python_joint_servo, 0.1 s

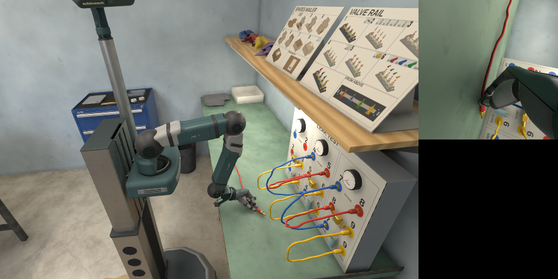R joints -6 76 125 -83 -66, 500 18 13, 64 -49 -59, 61 79 0, 0, tips 17 35 126, 16 54 126, 7 43 66. Torso joints 780. Base. Camera 264 -769 909, 3 86 -52, 100 -7 -6
arm.servo_j([-0.097, 1.327, 2.179, -1.447, -1.157])
arm.gripper.move(0.000)
arm.move_thumb(0.017, 0.035, 0.126)
arm.move_index(0.016, 0.054, 0.126)
arm.move_middle(0.007, 0.043, 0.066)
torso.move(0.780)
base.move(0.000, 0.000, 0.000)

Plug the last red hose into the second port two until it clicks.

arm.servo_j([-0.099, 1.334, 2.170, -1.444, -1.155])
arm.move_thumb(0.017, 0.053, 0.120)
arm.move_index(0.019, 0.039, 0.121)
arm.move_middle(0.007, 0.043, 0.064)
